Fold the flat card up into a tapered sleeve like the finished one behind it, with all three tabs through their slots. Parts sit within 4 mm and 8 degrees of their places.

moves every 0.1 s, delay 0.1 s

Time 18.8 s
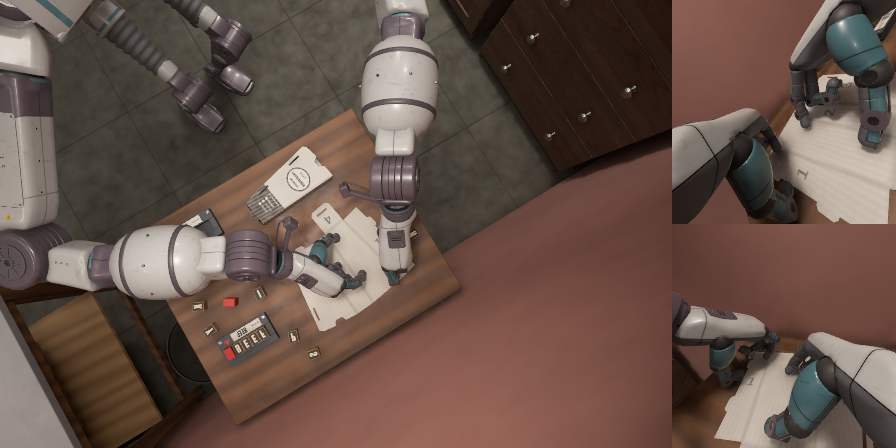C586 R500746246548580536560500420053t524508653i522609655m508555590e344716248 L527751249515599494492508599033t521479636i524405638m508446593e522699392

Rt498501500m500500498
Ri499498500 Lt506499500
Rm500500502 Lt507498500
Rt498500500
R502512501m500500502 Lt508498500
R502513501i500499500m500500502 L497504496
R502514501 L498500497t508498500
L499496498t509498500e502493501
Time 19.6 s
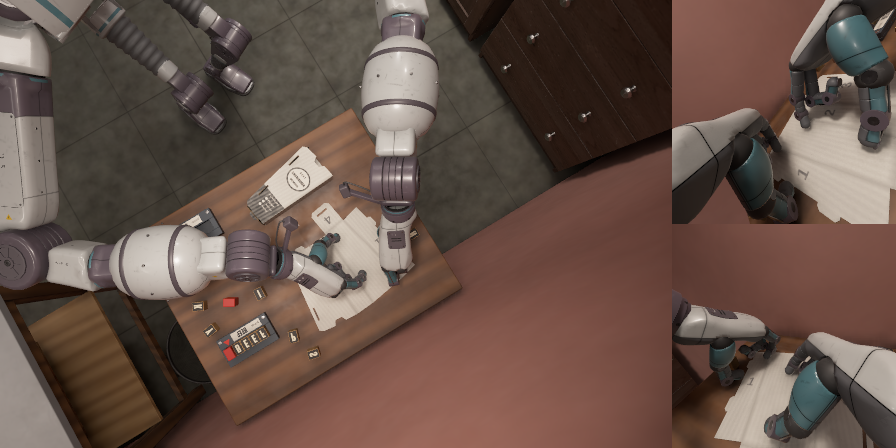C586 R500746246548580536560500420053t524508653i522609654m508554590e344716248 L527751249515599494492507599033t521479637i524405638m508446593e522699392

Rm500500501 L498491497e501492499
L496488496t508497499e500492497
L494488494
L493488492t507496498
L491490490t506497498
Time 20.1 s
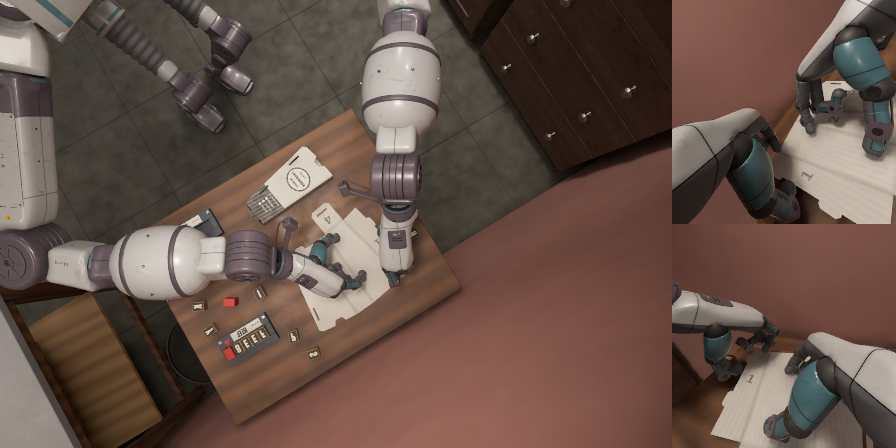C586 R500746245548580536560500420053t525508653i523608654m508554591e344716248 L527745248515599493492508599033t524479637i524405638m508446593e522696392

L490493490
Rm500500501 L493498492
Lt504499501
Lt497501501
Lt495502501
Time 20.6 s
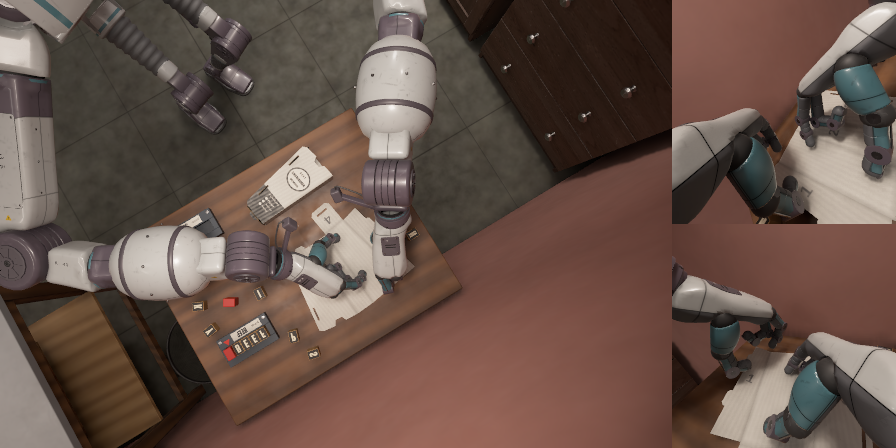C586 R500746245548580536560500420053t525508653i523608654m508554591e344716248 L523742246515599493492508599030t530476636i524405638m508446593e521694389

Lt495502501
hold
L502502498
L503503498
L503503498
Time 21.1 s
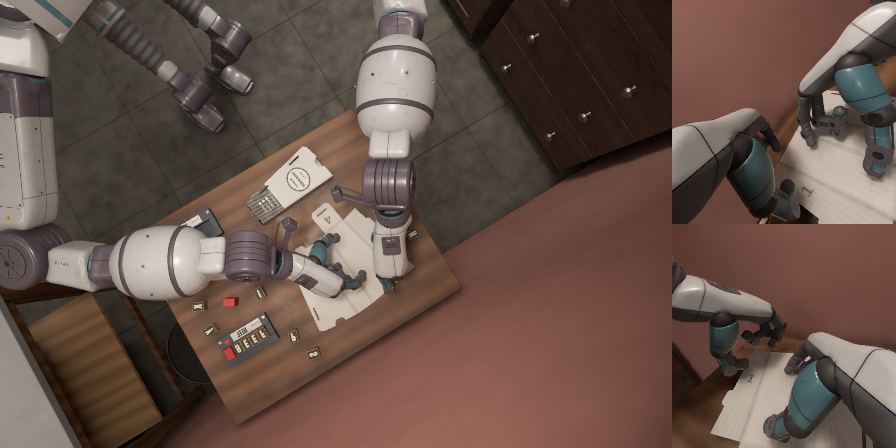C586 R500746245548580536560500420053t525508653i523608654m508554591e344716248 L524742246515599493491508599032t524478637i524405638m508446593e521694389

R502513502
hold
hold
L506496504499496504500t498502503i499498503
L509491510497491508500t499502502i499499503
L510490513496488511500t497504507i499497507
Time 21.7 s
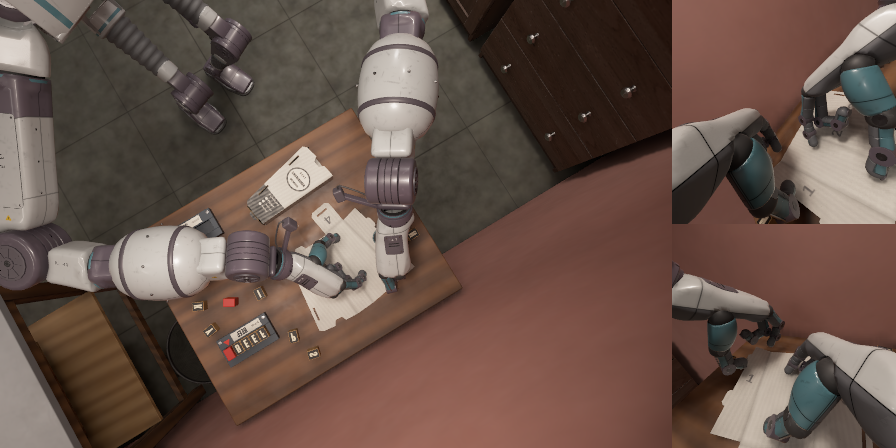C586 R500746245548580536560500420053t525508653i523608654m508554591e344716248 L525741247512599493487509599034t523479639i523404640m508446593e521694389

L507494513496487512500t499502506i500500502
L503496513496487512500t498503506i499497505e509503519
L500498514496487512500i499499501e509505520
L498498516496487512500t500503503i499496506
L497501517496487513500t501501502i500499502
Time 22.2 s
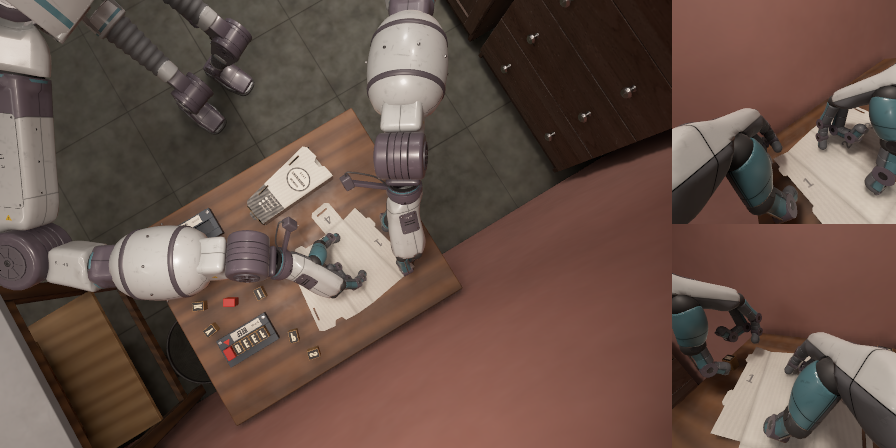C586 R500746246548580536560500420053t525508653i523608654m508554591e344716248 L525737254494599485463511592040t521483646i522401646m508446593e526696399

L497502517496487513500t501502504i500496507
L496506516496487512500t501501502i500499501
L497511515496487512500t500502504i500497505
L497516514496488512500t499506503i500495503
L497521512496489512500t500510503i500491503
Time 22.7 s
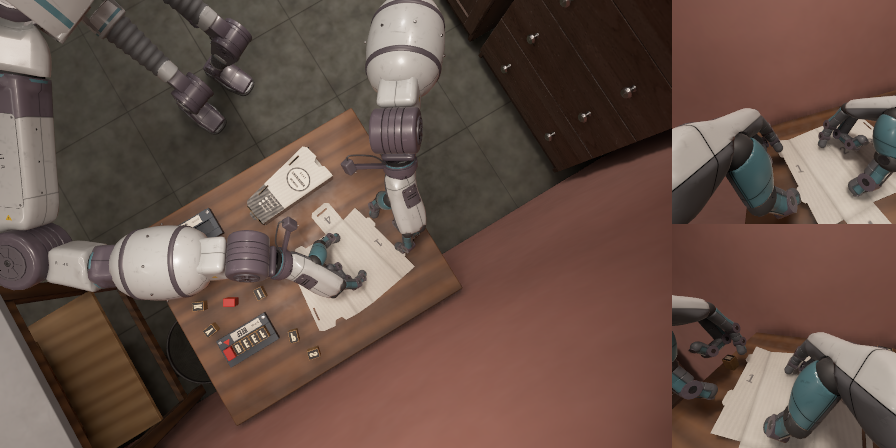C586 R500746246548580536560500420053t525508653i523608654m508554591e344717248 L522739263477594474440507579046t522487652i522395653m508446593e529704411

L497524510497490510500t502509501i500493500e499520517
L495521503496494509500t500506500e498517511
L494513495495498508500
L490507488494500507500
L487500484495500505500
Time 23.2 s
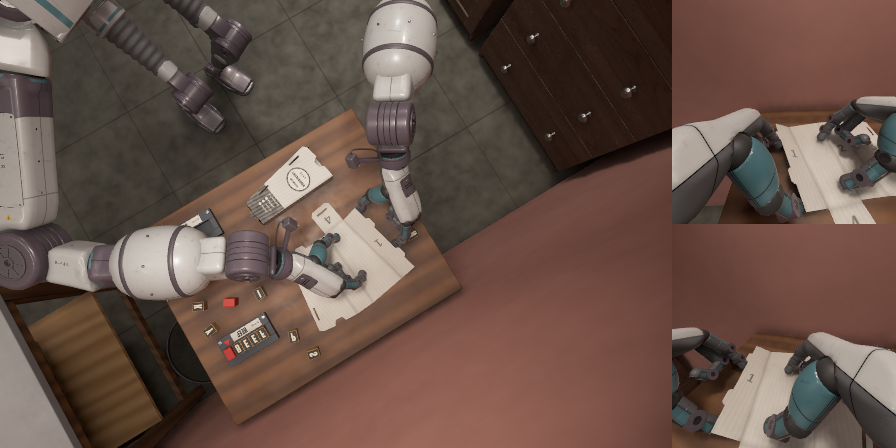C586 R500746246548580536560500420053t525508653i523609654m508554591e344716248 L519747264466587464430502572060t521497653i521387654m508446593e528715417

L486496484497500503500
L487491485
L488488485498501502500
L488486486497501503500
R502511502t496499500i498500500 L489486487496500504500e498498492
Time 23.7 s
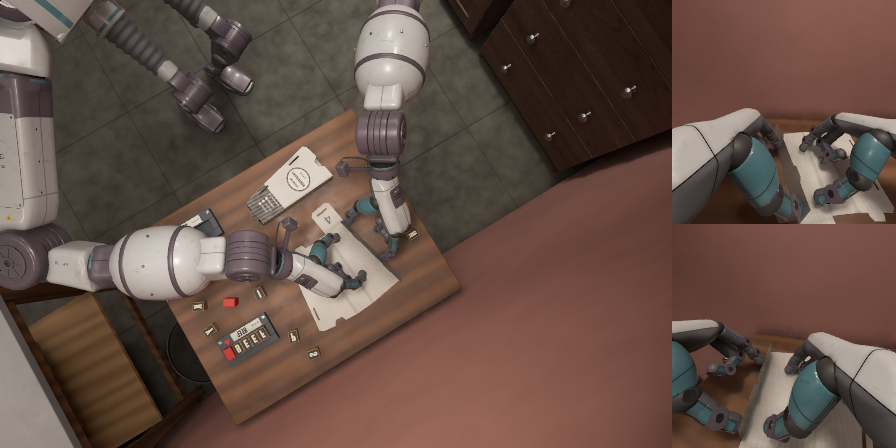C586 R500746246548580536560500420053t525508653i523608654m508554591e344716248 L511742257461583459430503572060t520497653i521387654m508446593e526717412

R502508501t496498500i498501500m500500501 L490487488496500504500
R501502501499501501500i499502500 L493492493497502503500
R498495499498501500500t497502500i499496500m500500501 L493499498499504502500
R487485491496498501500t497504500i499494500 L490501502500509501500
R476477483493495503500t500514500i501484500m500500498 L485501504500513501500
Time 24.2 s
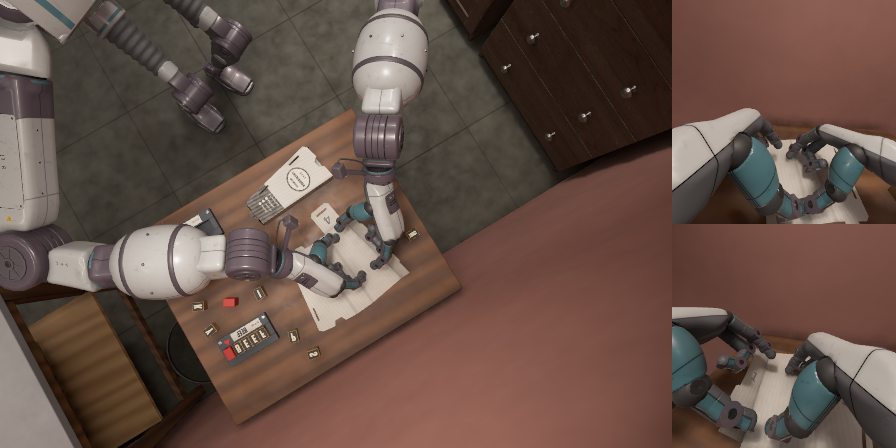C586 R500745245548581534559499419052t522508653i522607654m508554592e344716248 L506737253455579458433502574060t521497653i521387654m508446593e525717409

R470479481490493506500t501527498i502474498m500499496 L485506503500514501500
R472488485489491508500t500499500i500501498m500500501 L487513500500513502500
R477496489488490508500t499492497i499507492 L493520498500509502500e496507497
R481500492488490508500t500490492i499510492 L497522498500505501500e496508498
R483501495487490508500t500499492i500501492 L499519499e497508500
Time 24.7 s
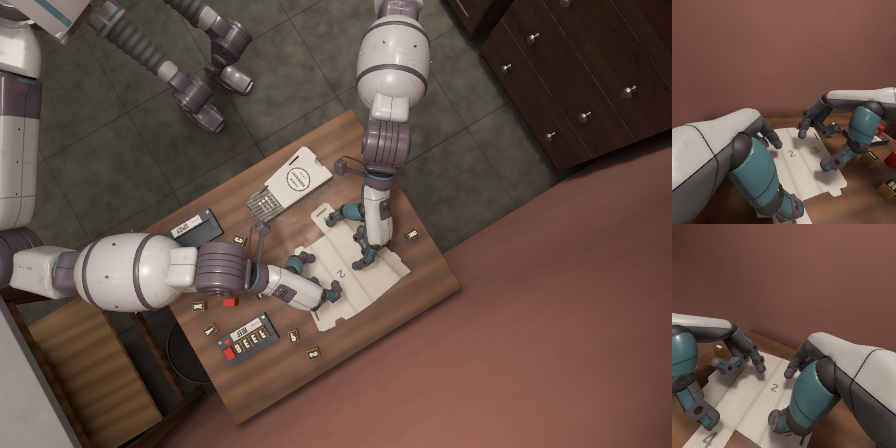C586 R486738237534591524571492430039t522517652i522597649m508554593e334707247 L500743254446578468450501587060t521497653i521387654m508446593e524718408

R485501497487490509500i501497492 L499515500500501500500e498507500
R486503497487490509500t501502494i501497493 L500511500
R488504497488490508500t501505494i500499500 L501509499501500501500
R489505497488490508500t501508496i500496500m500500498 L500511499502500501500t498499500
R491506497488490508500t500501498i500500499m501500500 L499511499502500501500
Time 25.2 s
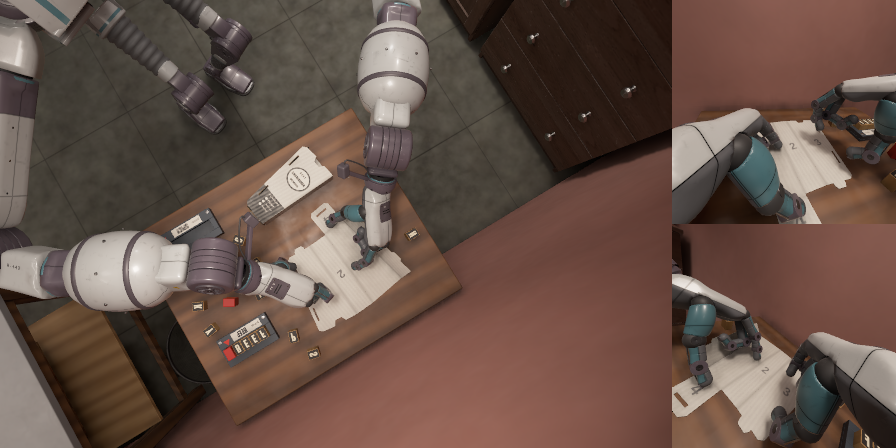C586 R477740235517598506583489446034t523521640i523595641m508554593e332703246 L500748254445577469451500587061t524498653i522387654m508446593e523721408

R494510497487490509500t500500501i500500499m500499500e503494498 Lt496499500
R496513497488491508500t500503499i500497499m500500498e505498499 L499511499
R498513497490492507500t501509498i501491498m500499496e505500499 Lt495499500i498501500
R499513498492494506500t501508497i501493498 Lt494499500
R500508499495496503500t500496497i499505499m500500503 Lt494498500
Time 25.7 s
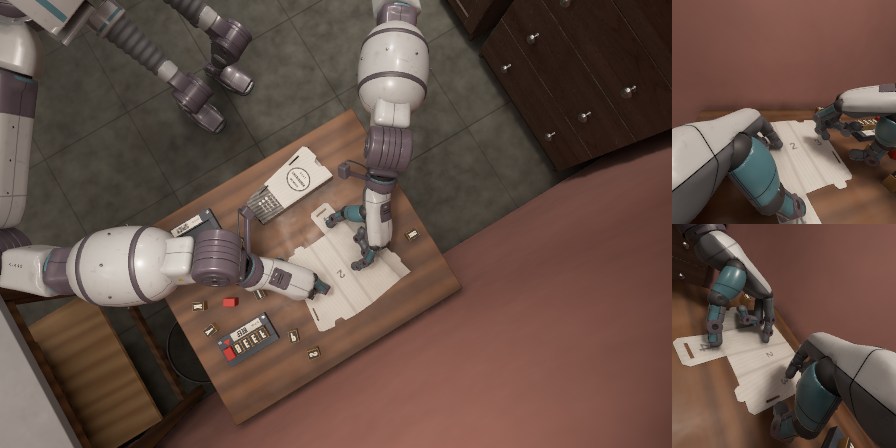C586 R474744233504599487592491462022t523528639i525588638m509554590e333702246 L500748254444577469451499587061t524498653i522387654m508446593e523721408

Lt494498500i498501501
R500501498500500500500 Lt493498500
Rt500497500i500502500 Lt493498500
R501502499 Lt495498500i499500500
Lt497494500i499504500m500500499
R502503499 Lt498488500i500510500m500500496
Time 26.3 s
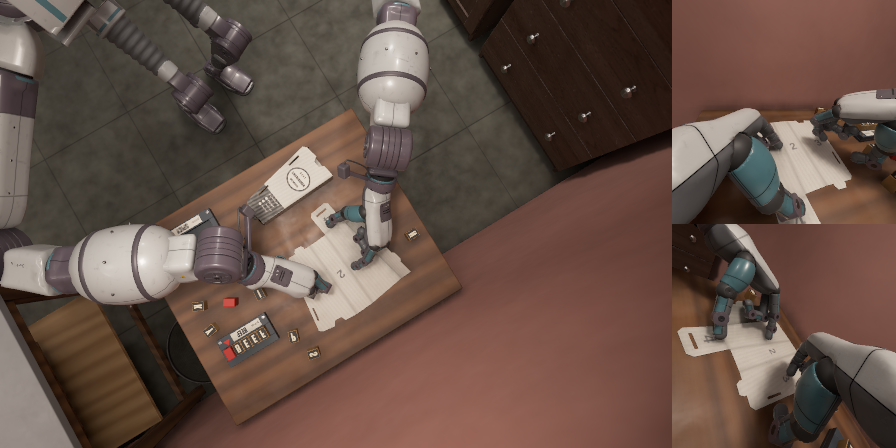C586 R473746233503599484593492465032t523522636i524594638m509554593e333702246 L500748254444577469451500587060t523497654i522387655m508446593e523721408

R502503498 Lt498482500i500516500
R502503498 Lt498485500i500514500m500500496
Lt497493500i499510500m500500496
Lt496501500i499504500m500500496
Lt496504500i499502500m500500496
